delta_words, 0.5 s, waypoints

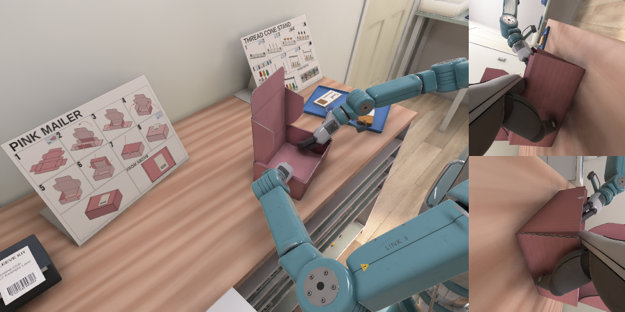R 241 676 843, -54 75 39, -58 1 -82, 4, tips 15 36 124, 20 54 123, 4 55 125. L 113 673 654, -24 85 47, -63 23 -74, 10, tips 15 -38 122, 21 -63 124, 4 -62 124. Base. Camera 698, 0 65 76, 100 0 0

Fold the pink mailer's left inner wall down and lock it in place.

R left 1 down 5 near 3 ccw 1 tipleft 1 close 4t508529487i500492497m500496499 L right 4 down 5 away 5 tipnear 7 ccw 4 tipleft 4 close 10t506483493i500509497m501508496 B500500500
